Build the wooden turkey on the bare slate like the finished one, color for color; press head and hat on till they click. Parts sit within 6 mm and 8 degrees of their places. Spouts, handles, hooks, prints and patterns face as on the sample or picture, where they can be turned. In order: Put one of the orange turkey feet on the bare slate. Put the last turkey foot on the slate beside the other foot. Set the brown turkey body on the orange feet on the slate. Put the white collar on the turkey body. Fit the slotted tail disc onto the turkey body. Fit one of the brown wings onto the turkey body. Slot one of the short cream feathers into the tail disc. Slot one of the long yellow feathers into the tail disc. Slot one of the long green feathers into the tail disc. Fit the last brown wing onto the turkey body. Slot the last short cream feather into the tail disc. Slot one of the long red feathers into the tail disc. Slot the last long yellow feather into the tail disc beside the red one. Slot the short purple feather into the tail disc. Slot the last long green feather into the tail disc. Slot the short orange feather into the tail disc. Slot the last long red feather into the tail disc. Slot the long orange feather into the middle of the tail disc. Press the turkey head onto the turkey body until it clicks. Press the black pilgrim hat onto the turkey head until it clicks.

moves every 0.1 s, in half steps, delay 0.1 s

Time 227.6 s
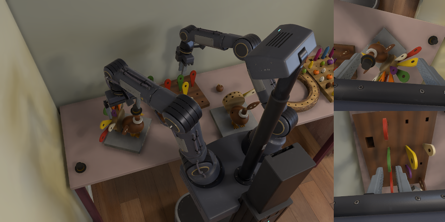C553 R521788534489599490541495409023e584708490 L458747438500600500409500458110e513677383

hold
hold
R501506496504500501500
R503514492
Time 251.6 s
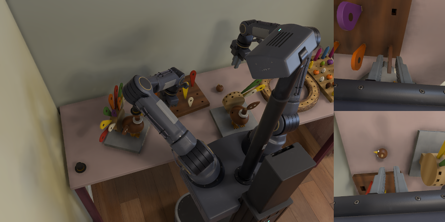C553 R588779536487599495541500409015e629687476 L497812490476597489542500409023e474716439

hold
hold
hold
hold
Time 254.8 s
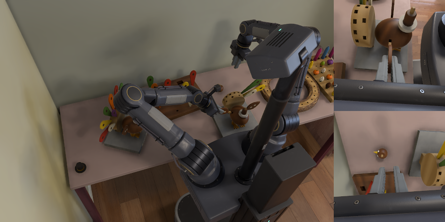C553 R588779536487599495541500409015e629687477 L567792473565573519528500404005e467715428

hold
hold
hold
hold
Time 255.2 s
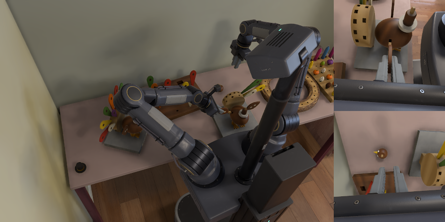C553 R588779536487599495541500409015e629687477 L567792473565573519528500404005e467715428

L503502499
L507504498501502498500
L511506500e509498512
L510506501
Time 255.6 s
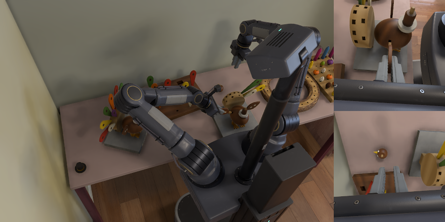C553 R588779536487599495541500409015e629687477 L568793473566573519527500404005e468715430

L510504501
L510504501
L510504501
L508504501
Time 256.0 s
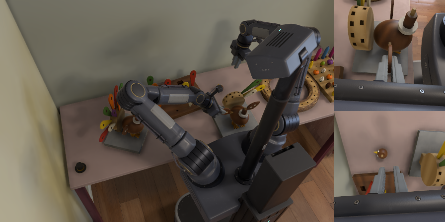C553 R588779536487599495541500409015e629687476 L570794474566573519527500404005e470714432

L509506499e516490510
L511506500
L510504501
L510506501
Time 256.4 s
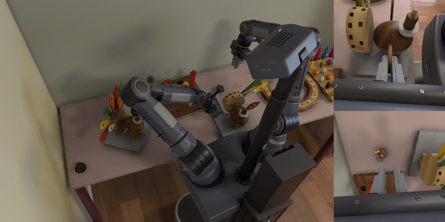C553 R588779536487599495541500409015e629687476 L572795475566573519528500404005e473712434

L511506500
L511504500
L501500498
hold
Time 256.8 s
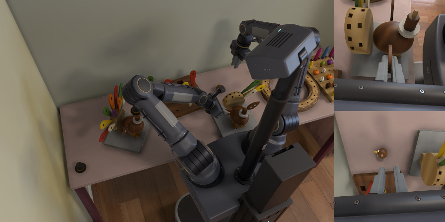C553 R588779536487599495541500409015e629687476 L573796475566573519528500404005e474711435

hold
hold
hold
hold
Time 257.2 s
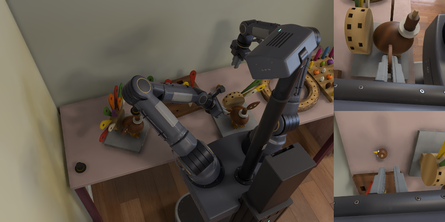C553 R588779536487599495541500409015e629687476 L573796475566573519527500404005e474712435

hold
hold
hold
hold
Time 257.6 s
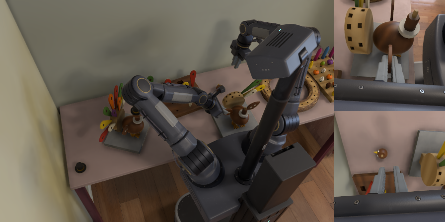C553 R588779536487599495541500409015e629687476 L573796475566573519527500404005e474712435

hold
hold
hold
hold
